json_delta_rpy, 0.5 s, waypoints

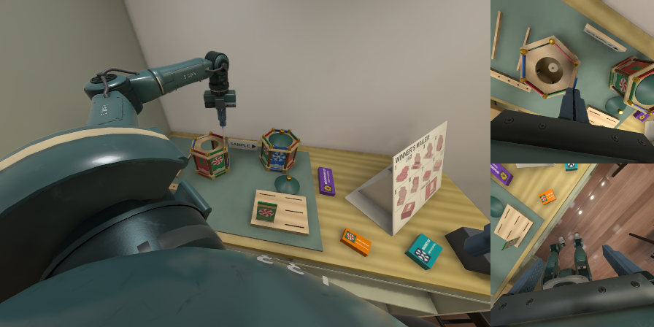R 330 -126 398, 0 0 -100, 0 -100 0, 110. L 412 561 254, -1 0 -100, 78 -62 -1, 2. Base. Head 48 44. Camera 84 61 593, 48 54 -69, 74 -67 0

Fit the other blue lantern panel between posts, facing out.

{"left": {"position": {"x": -2.0, "y": 0.0, "z": -75.8}, "rotation": {"roll": 0.3, "pitch": -0.3, "yaw": 0.0}, "grip": 0.00}, "base": {"forward": 0.0, "left": -0.1, "turn_left": 0.0}}
